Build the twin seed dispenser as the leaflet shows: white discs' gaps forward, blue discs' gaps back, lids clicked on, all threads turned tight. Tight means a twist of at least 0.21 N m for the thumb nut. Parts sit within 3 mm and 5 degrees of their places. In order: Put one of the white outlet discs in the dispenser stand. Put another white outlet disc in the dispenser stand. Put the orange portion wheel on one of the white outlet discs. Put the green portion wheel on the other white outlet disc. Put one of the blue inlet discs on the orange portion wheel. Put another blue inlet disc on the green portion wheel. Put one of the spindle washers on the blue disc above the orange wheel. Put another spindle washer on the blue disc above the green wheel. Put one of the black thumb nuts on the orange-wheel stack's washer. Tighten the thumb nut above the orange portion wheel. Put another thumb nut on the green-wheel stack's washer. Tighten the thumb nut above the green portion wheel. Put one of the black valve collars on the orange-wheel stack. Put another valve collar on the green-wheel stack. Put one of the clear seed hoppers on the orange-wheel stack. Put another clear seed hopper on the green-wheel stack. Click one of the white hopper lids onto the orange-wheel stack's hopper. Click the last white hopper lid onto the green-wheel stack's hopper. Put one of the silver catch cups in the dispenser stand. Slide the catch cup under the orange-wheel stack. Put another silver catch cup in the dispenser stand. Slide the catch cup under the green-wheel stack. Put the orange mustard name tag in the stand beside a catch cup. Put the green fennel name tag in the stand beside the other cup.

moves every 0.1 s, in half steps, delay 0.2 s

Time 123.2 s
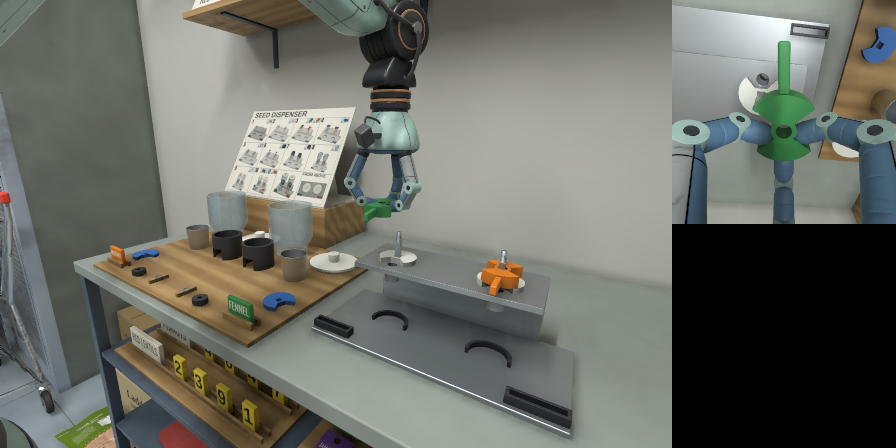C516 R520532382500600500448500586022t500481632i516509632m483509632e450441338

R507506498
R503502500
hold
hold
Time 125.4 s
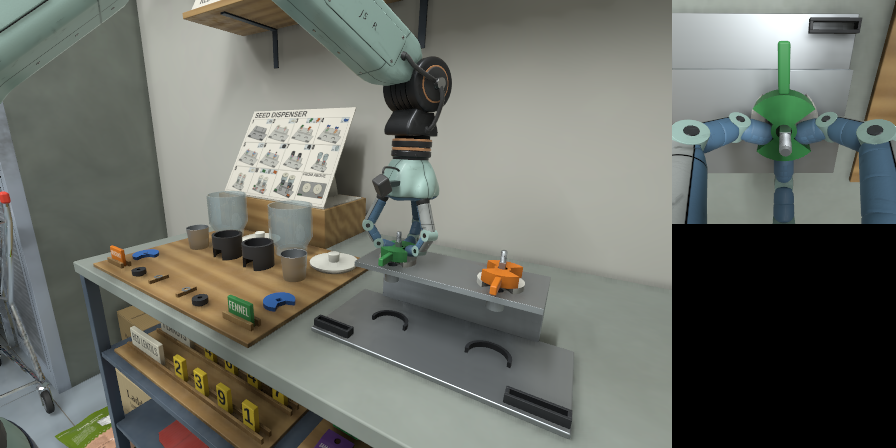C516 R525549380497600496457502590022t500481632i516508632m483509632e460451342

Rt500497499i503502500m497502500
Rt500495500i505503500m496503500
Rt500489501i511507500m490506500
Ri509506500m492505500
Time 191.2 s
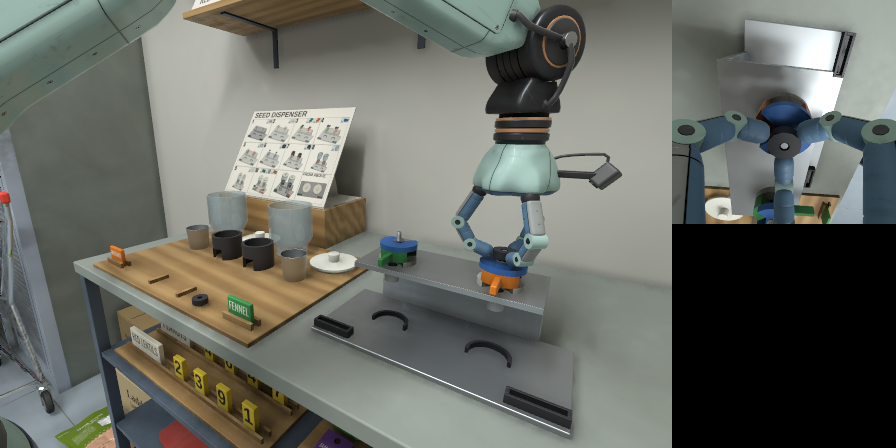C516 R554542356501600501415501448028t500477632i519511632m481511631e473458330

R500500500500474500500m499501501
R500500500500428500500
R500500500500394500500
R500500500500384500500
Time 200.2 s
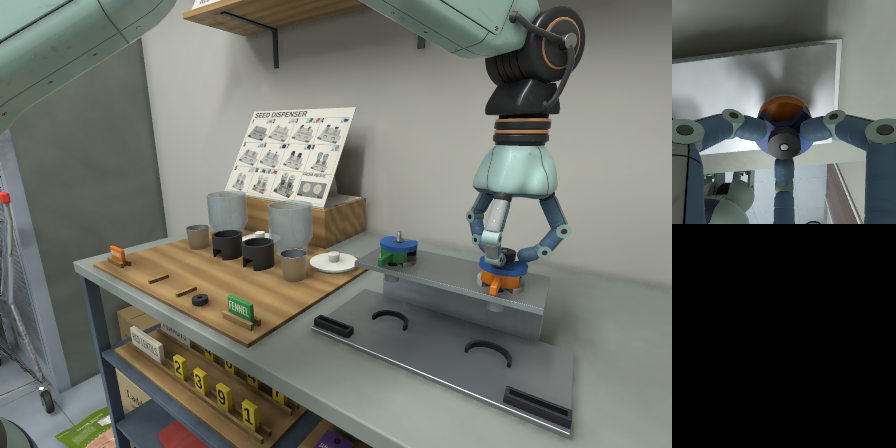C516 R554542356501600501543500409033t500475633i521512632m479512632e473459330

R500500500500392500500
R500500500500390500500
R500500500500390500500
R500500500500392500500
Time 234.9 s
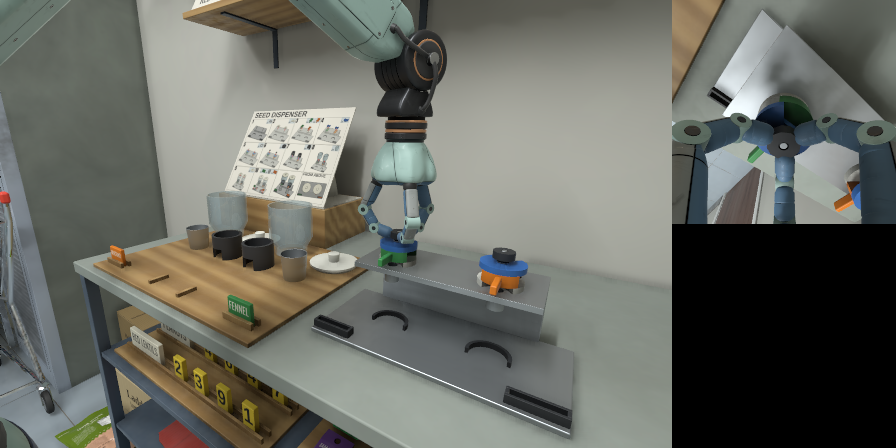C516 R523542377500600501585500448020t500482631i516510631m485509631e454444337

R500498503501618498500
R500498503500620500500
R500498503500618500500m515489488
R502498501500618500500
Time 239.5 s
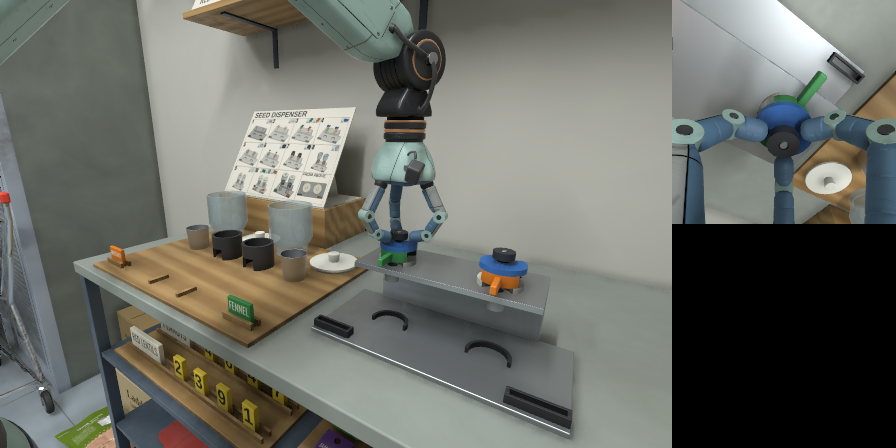C516 R523542377500600501413500550032t500476632i521512632m479512632e454444338

Rt500505500i496498500m504498500
hold
Ri496498500
Rt500498500i496497500m504498500
Ri501500500
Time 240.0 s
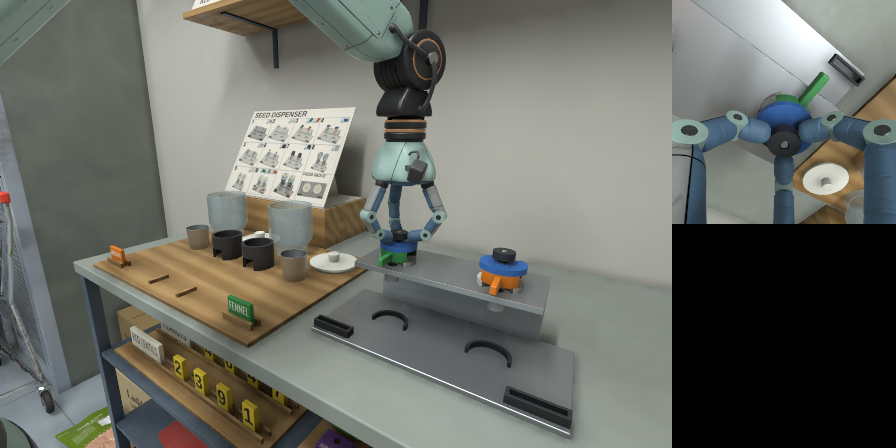C516 R523542377500600501413500549026t500479632i519511632m482510632e454444338

Rt500502499i496498498m503498499
Rt500509496i489494492m510494493
Rt500511494i485492490m513493490
R500500500500530500500t500508496i488494493m510494493
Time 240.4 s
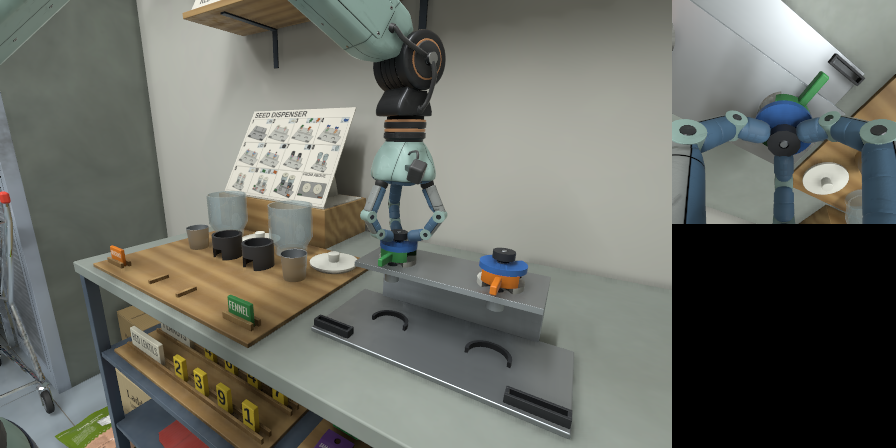C516 R523542377500600501413500549024t500479632i518510633m484509632e454444338

R500498500500578500500t500508495i487493491m512493491
R500498500500608500500i487493492m512493492
R500498500500618500500t500509495i486493491m513493491
R500498500500620500500t500510494i484492489m514492489
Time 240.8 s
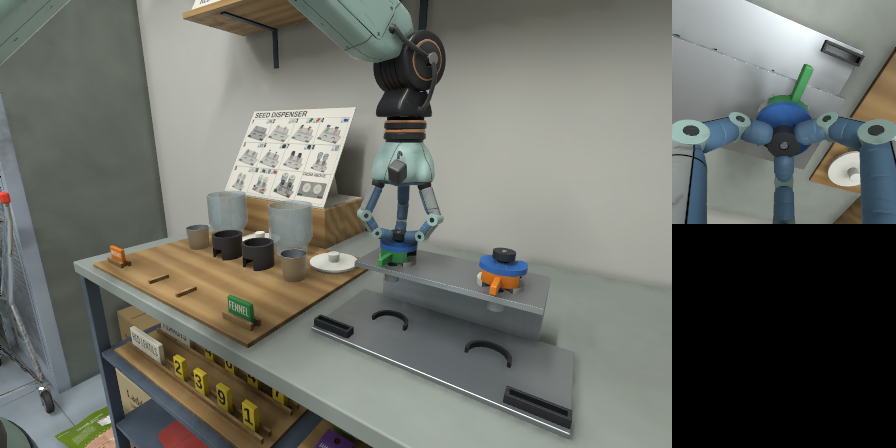C516 R523542377500600501437500577021t500481631i517509632m485509631e454444338

R500498500500620500500t500512493i483492488m516491488
R500498500500620500500t500512492i482492487m517490487
R500498500500620500500
R500498500500620500500
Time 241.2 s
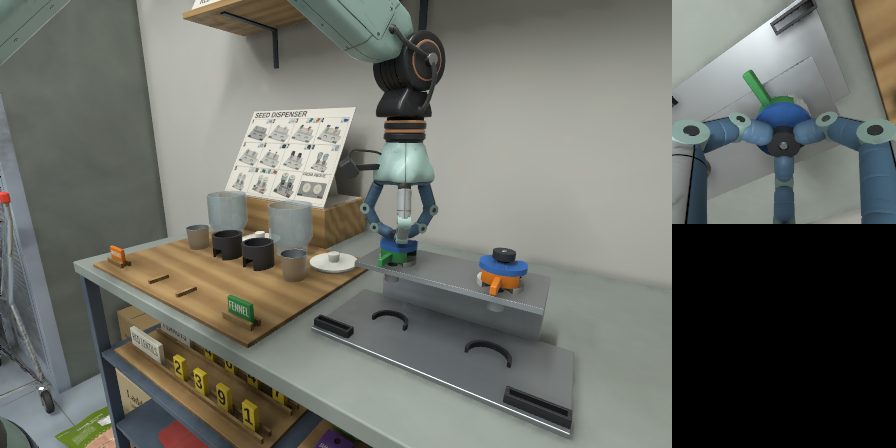C516 R523542377500600500521499598021t500481631i516508631m485509631e454444338

R499498502500616500500
R499498502500600500500
R500498500501574498500
R500498500501558498500
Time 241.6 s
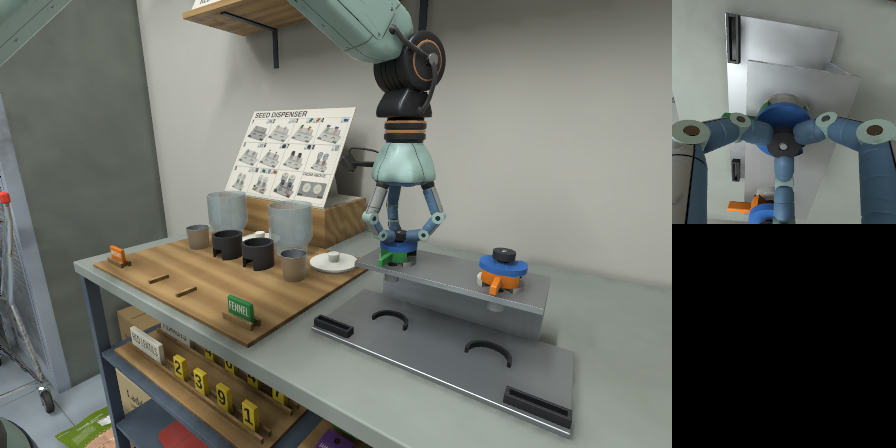C516 R523543377500600500588500547020t500481631i516508631m485509631e454444338

R499498502500554500500
R499498502500554500500i481494487m516489487
R499498502500552500500
R499498502500554500500
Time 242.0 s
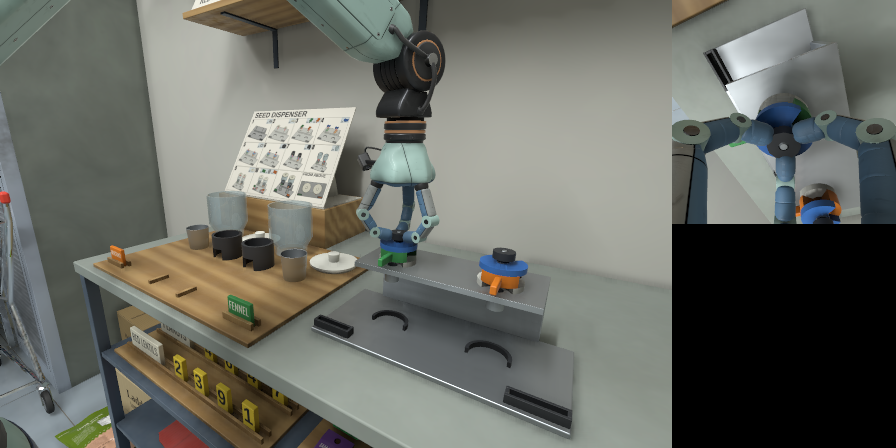C516 R523543377501600500600499504020t500481631i517507631m486510631e454444338

R499498502500554500500
R499498502500554500500t500511493i479497487m514486487
R499498502500554500500
R499498502500544500500m512483487
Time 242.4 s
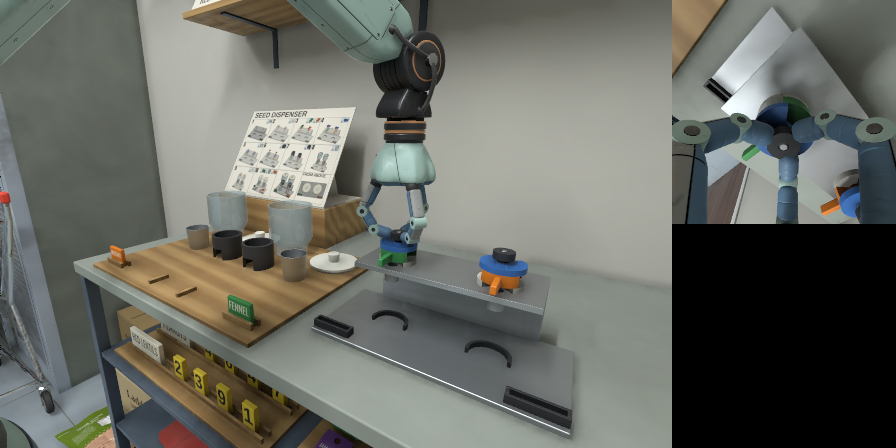C516 R523543377501600500594500465020t500482631i517506631m488513631e454444338

R499498502500530500500
R499498502500522500500
R499498502500520500500i480497488m511482487
R499498502500518500500
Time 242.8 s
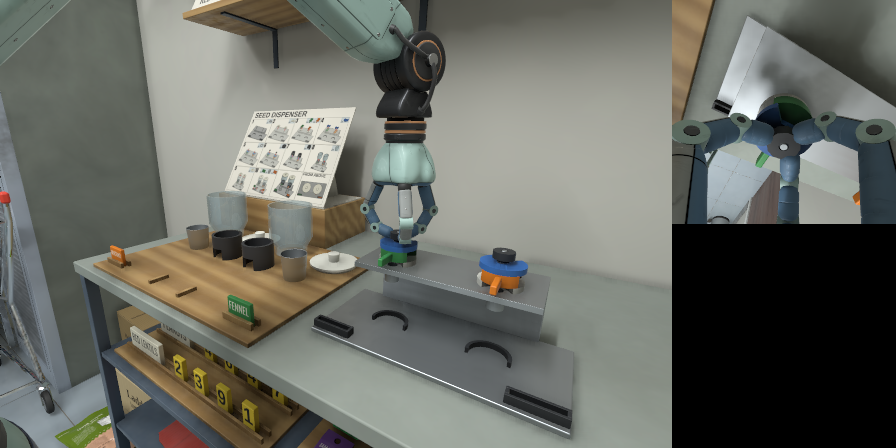C516 R523543377500600501580500440020t500482631i516508631m488513631e454444338

R500498503500518500500
R500498503500520500500i480497488m510480487
R500500500500496500500
hold
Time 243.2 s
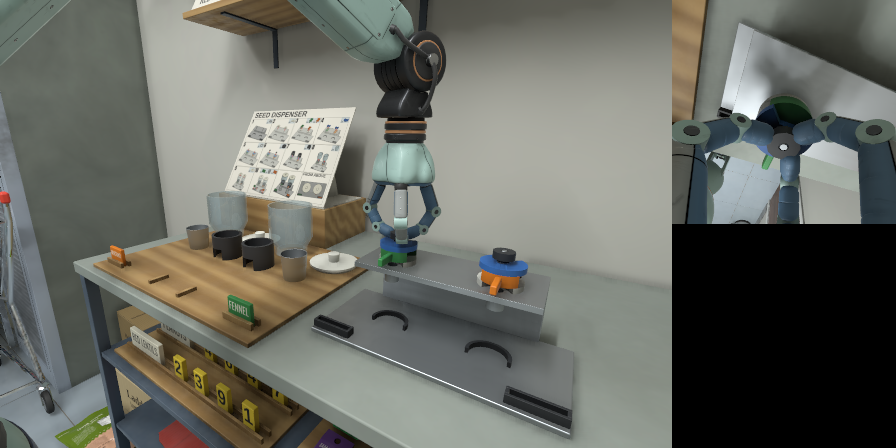C516 R523543377500600501572500431020t500481631i516508631m488513631e454444338

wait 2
Rt500512492i482497489m510480487
R499500502500504500500
R499500502500514500500
R497500500500524500500
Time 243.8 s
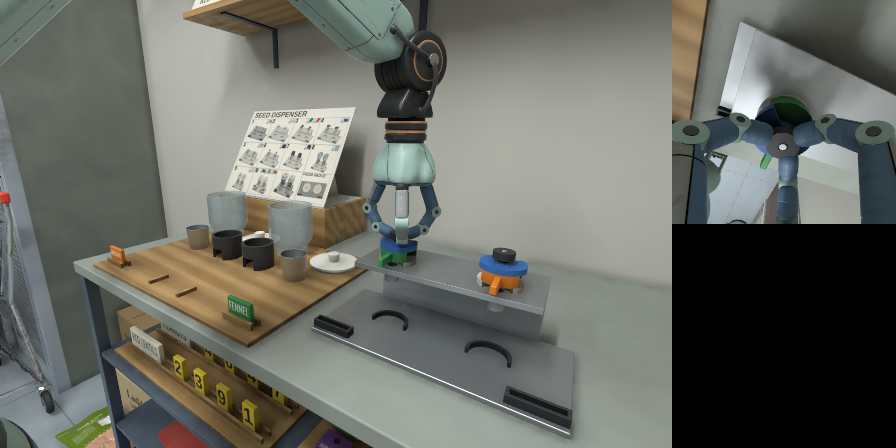C516 R523543377500600501575501434020t500481631i515509631m487512631e454444338

R499500502498528499500
R499500502498530499500t500513492i482497489m509479487
R498500503500530500500
R498500503500528500500
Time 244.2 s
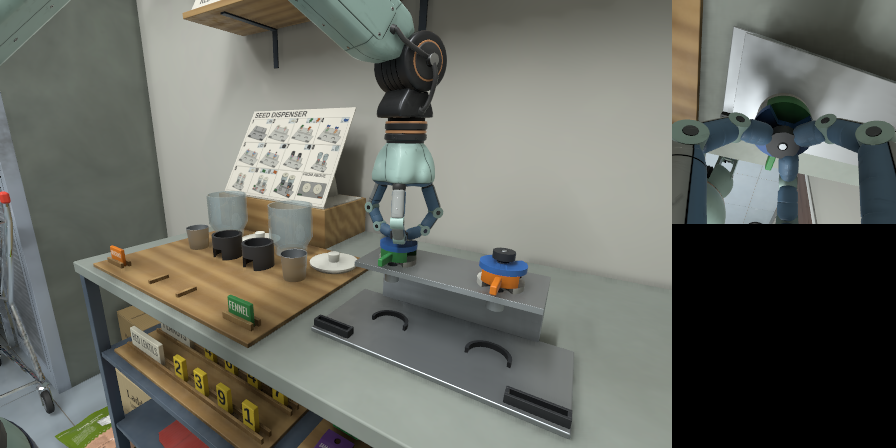C516 R523543377500600501566500425020t500481631i515509631m488512631e454444338

R498500503500518500500
Ri483498490m508478487
hold
hold
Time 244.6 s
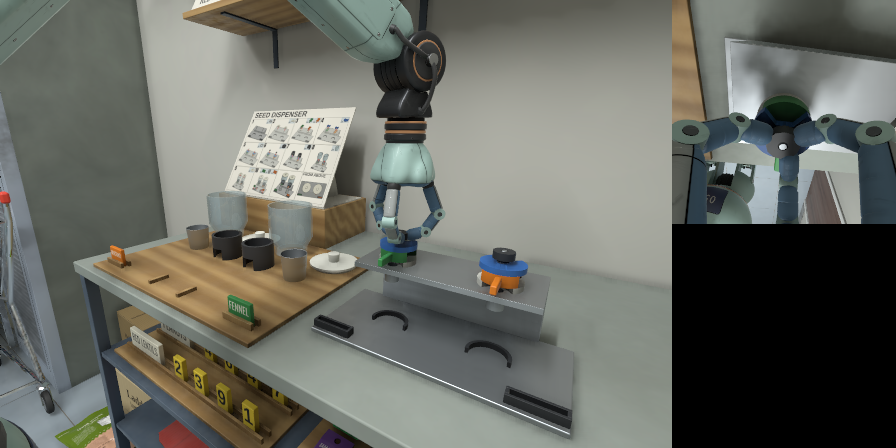C516 R523543377500600501553500415020t500481631i515509631m488512631e454444338

R499500502t500507496i491498496m507490494
Rt500499500i499500500m501500500
Rt500498500i501501500m498501500
R500496500t500496500i502502500m495500500
R500476500t500490501i508506500m488503500
R496456502500500500500t500485508i522513513m475511513
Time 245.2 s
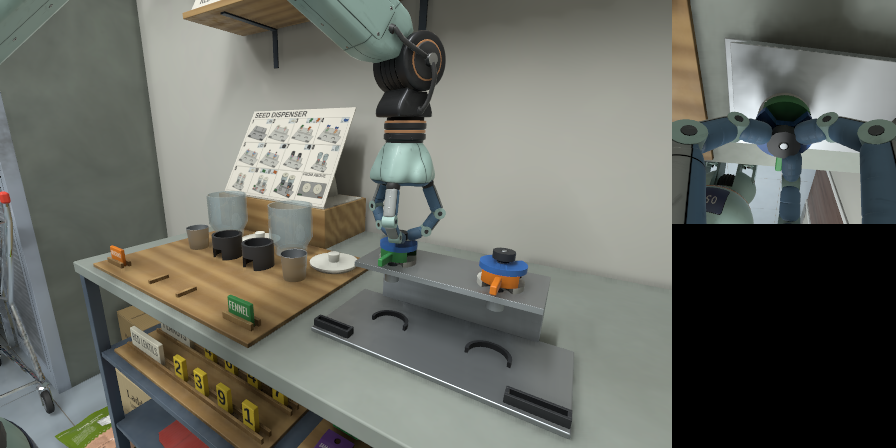C516 R523542377500600501552500415024t500479631i517509632m488515632e454444337

R483458512500488500500t500476514i525515514m472512515
R469472527500470500500t500481512i519510511m480508511
R447494548498448499500i508504504m491502504
R427512564498430499500
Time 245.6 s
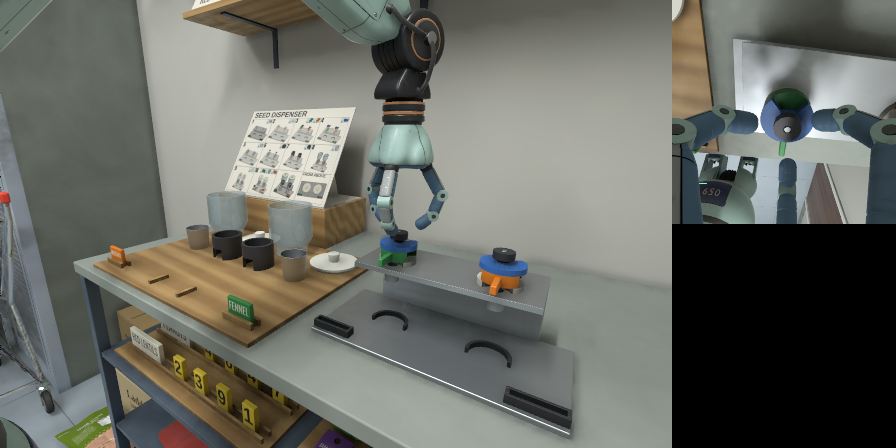C516 R521536378500600501555501416064t500463640i535521643m466524643e451442337

R416522571500422500500t500499500
R414524575499420502500t500498500m500499500
R415522573499420502500t500499500
R415522573500420503500
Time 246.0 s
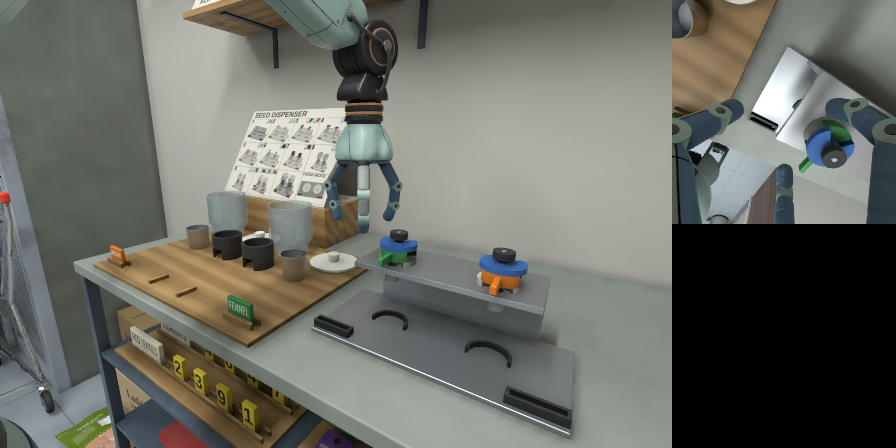C516 R507537391501600500587499451083t500451646i543525647m457526647e445439340

R415524573502420501500
R414524575502418501500
R415524573499418502500
R415524573499418502500
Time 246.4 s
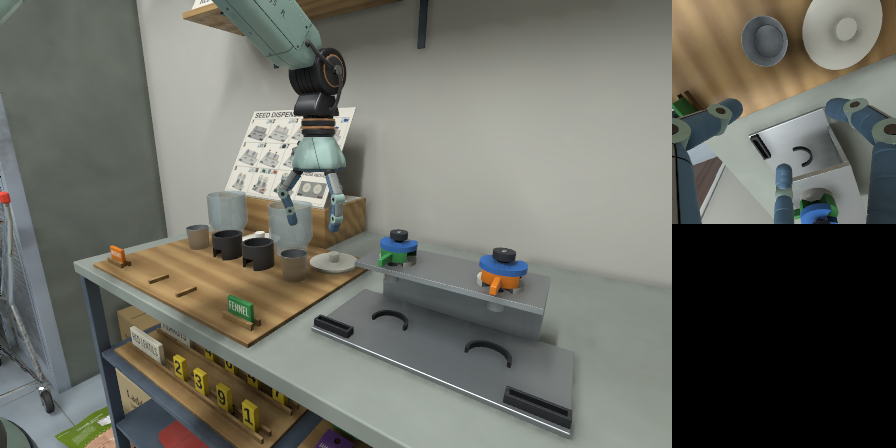C516 R488542407501600500600499510084t500450646i543525647m457525646e439440347

R418522573500420503500
R416522574500420503500
R421522568502426501500
R429522561502434501500
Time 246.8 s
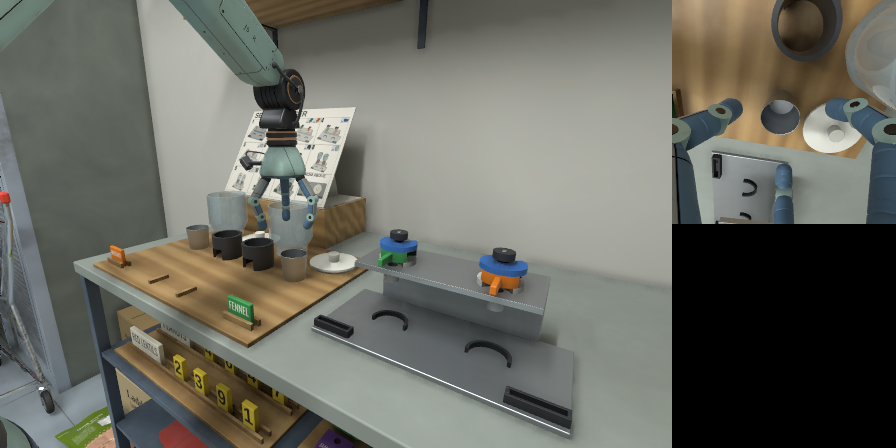C516 R469547423501600500575500566084t500450646i543525647m457525646e433443355

R454522540500456500500
R478524518500478500500
R493514505
hold
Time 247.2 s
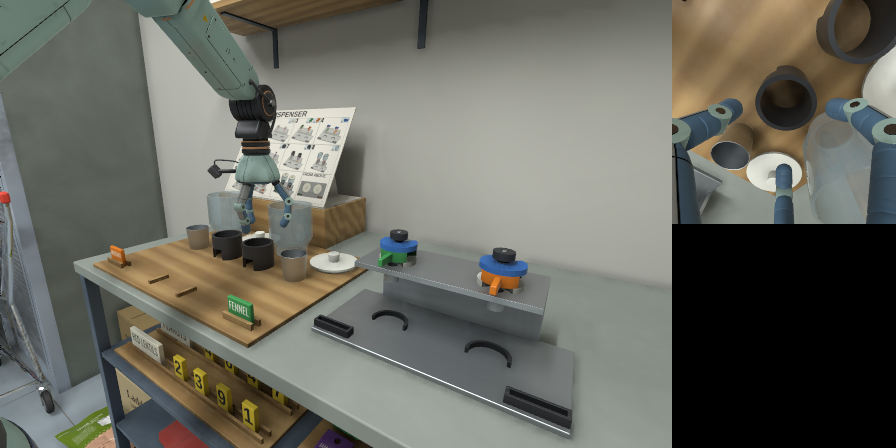C516 R455552435501600499537500593084t500450646i543525647m457525646e429448364

hold
hold
hold
hold
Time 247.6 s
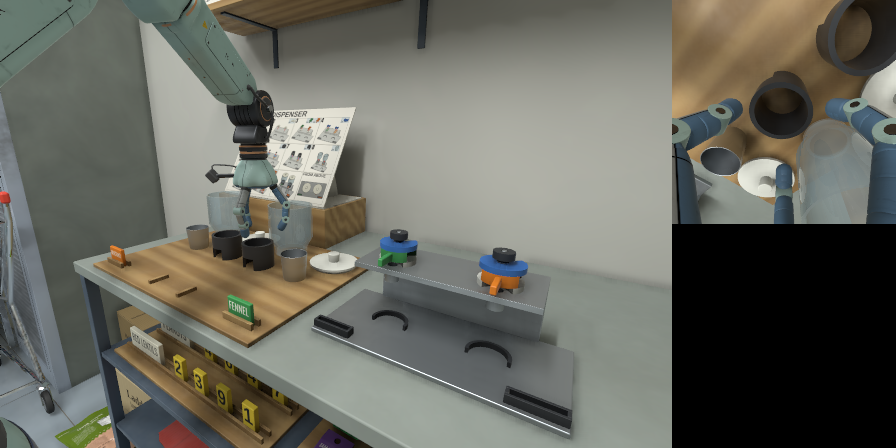C516 R454553436501600500534500594084t500450646i543525647m457525646e429449364

R503500500
hold
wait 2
R495516496
R492532494499498502500
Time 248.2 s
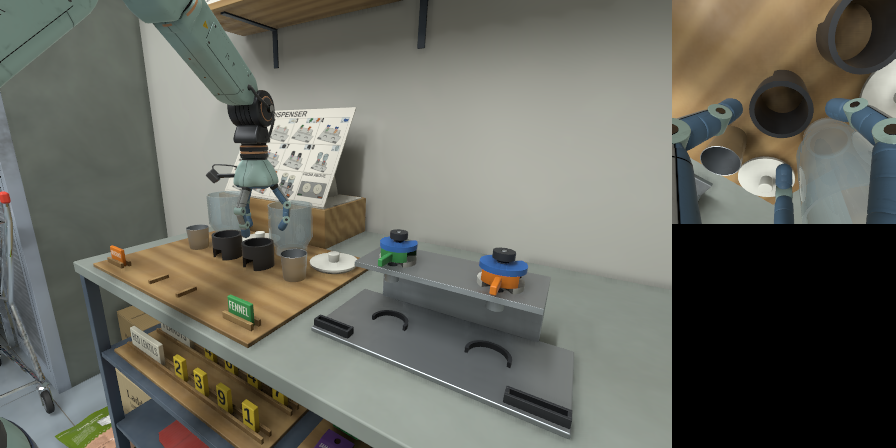C516 R454554436500600500534500594084t500450646i543525647m457525646e429449364

R495540496
R500544497
R501542498
R500534500
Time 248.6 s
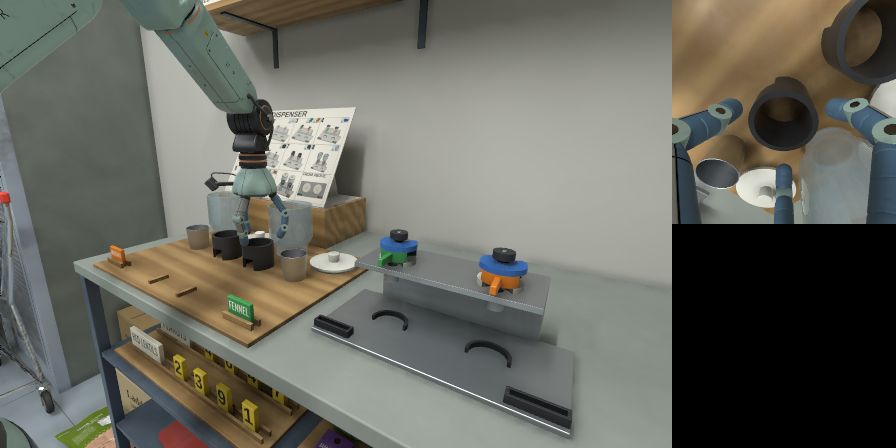C516 R453559435500600499534501594084t500450646i543525647m457525646e429451366

R500522500
R500508500
hold
hold
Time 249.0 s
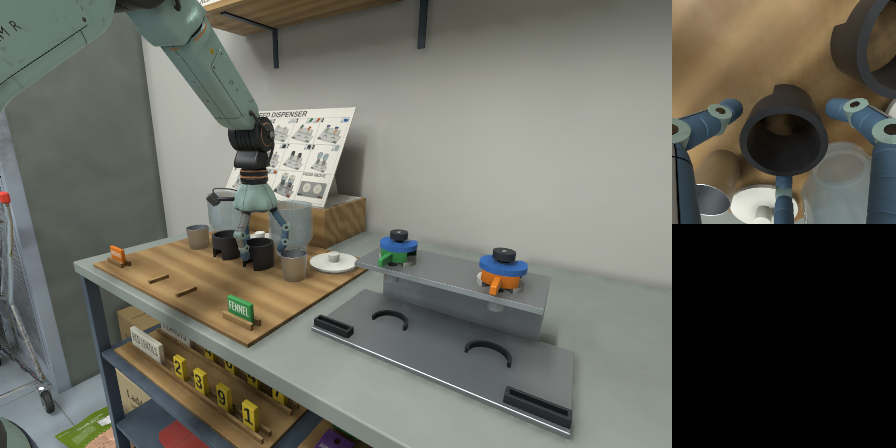C516 R453566435500600499534501594084t500450646i543525647m457525646e430454369

Rt500505500i496497500m504497500
hold
Rt500505500i496498500m504498500
Rt500505497i495498497m504498498
Rt500505496i495498496m504498497
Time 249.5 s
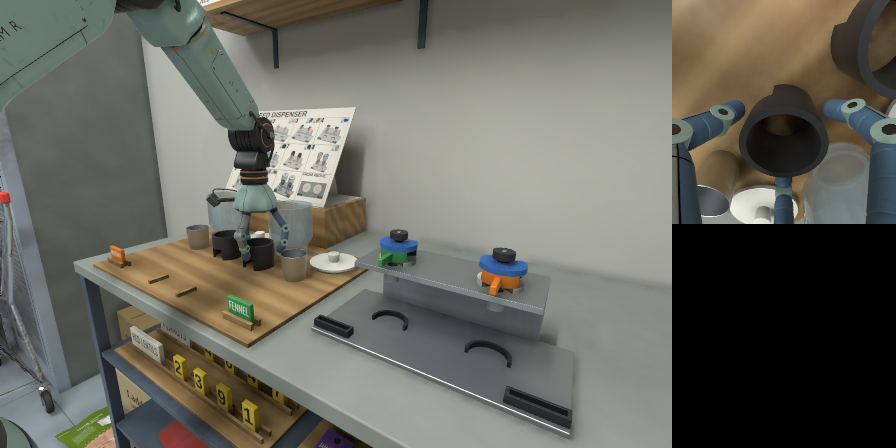C516 R453567435500600499534501594077t500454646i541523647m459523646e430454369

Rt500505494i495497494m505497494
Rt500504499i497498500m504498500
Rt500508500i490494499m511494499
Rt500514499i482489497m519489497
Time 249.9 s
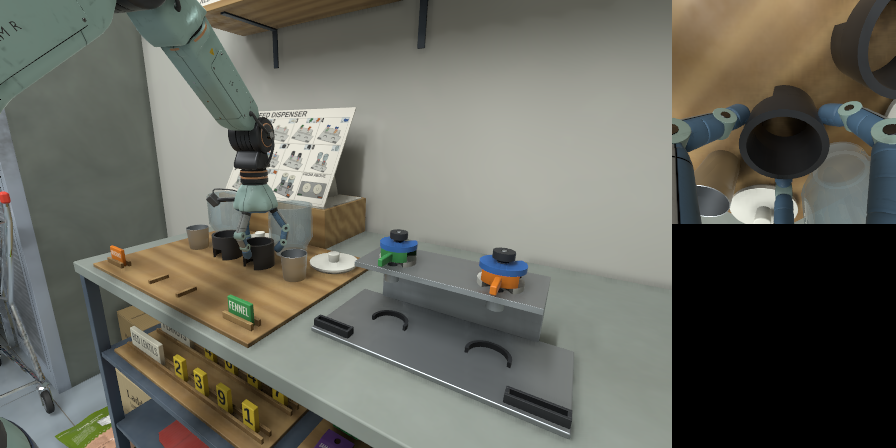C516 R453567435500600499534501594068t500458643i536521643m463521644e430454369

Rt500516497i479487494m521487494
Ri479488494
Ri479489494
R500494500m520489494
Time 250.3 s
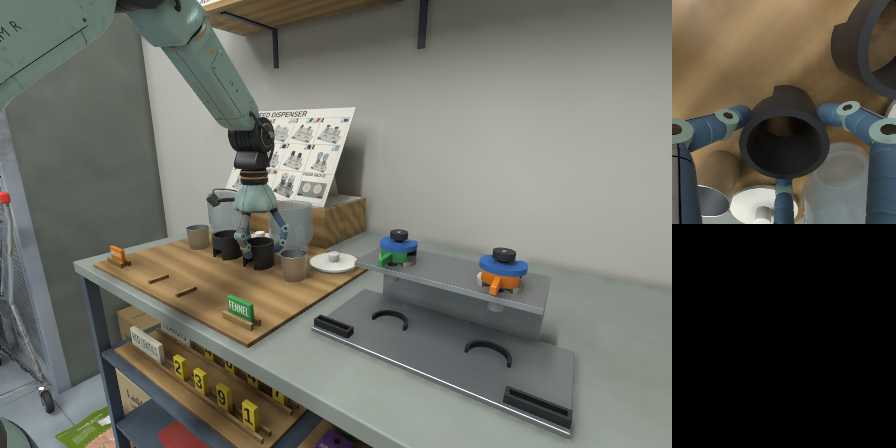C516 R453567435500600499534501594065t500460644i536520644m464520644e430454369

R501472498
R505444497
R518416486
R534402473
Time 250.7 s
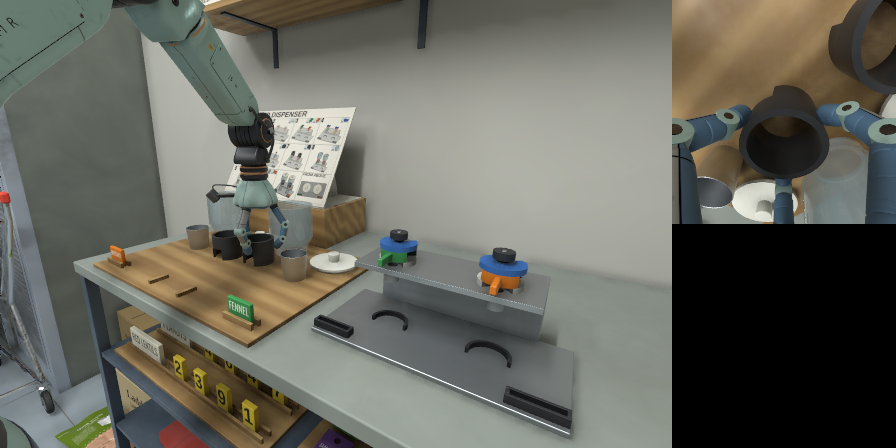C516 R453562435500600499534501594065t500460644i535520644m464520644e430453368

R552406459
R564416451500500500500
R573424443
R577434438
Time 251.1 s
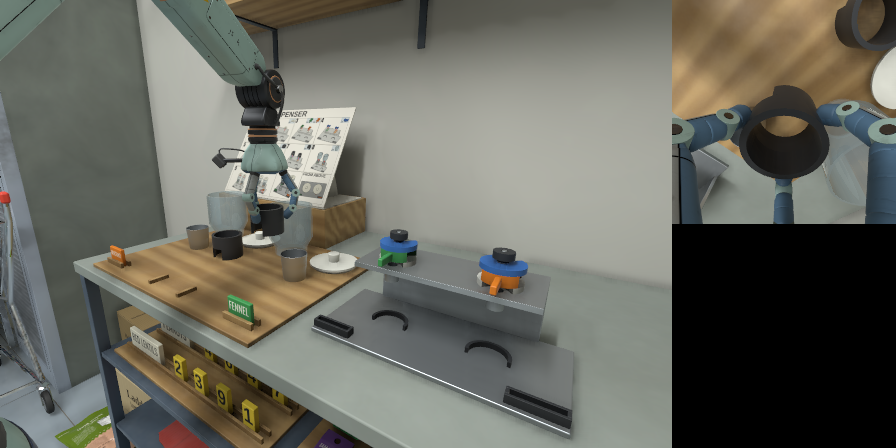C516 R462543428500600500534500594065t500460644i535520644m464520644e430444358

R582442434
R583450433
R587458431
R590466428
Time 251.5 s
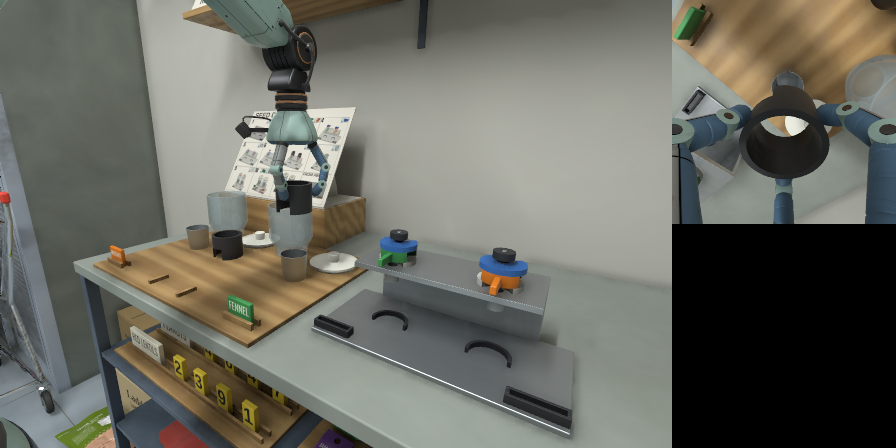C516 R479529414500600500533500594065t500460644i535520644m464520644e433438348

R592474428500502500500
R591482429
R594490426
R595494424
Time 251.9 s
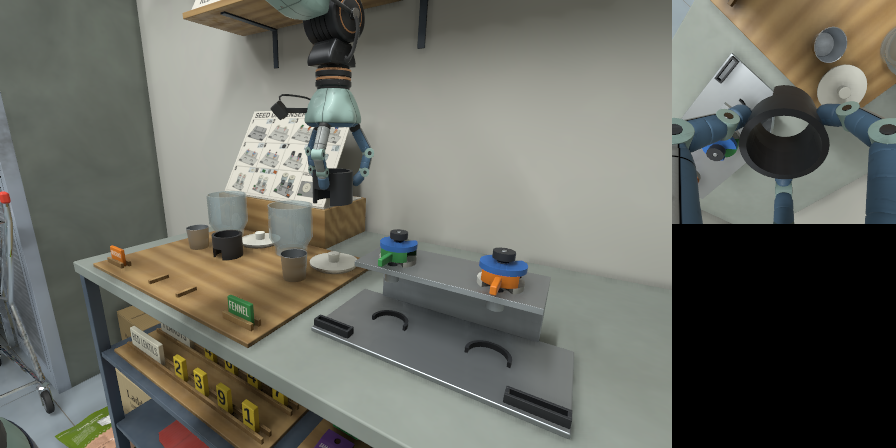C516 R499522399499600501534499594065t500460644i535520644m464520644e438436341

R592498425
R592500425
R594500426
R592500428
